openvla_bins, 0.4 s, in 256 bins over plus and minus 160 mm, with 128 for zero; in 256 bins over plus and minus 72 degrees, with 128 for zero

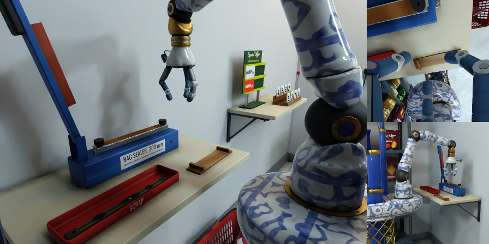R -5 -84 769, 2 96 29, 99 -6 13, 59, tips 0 -37 146, 32 19 146, -33 19 146. Base. Camera 1194, -1 -96 -29

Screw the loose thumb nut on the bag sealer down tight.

done
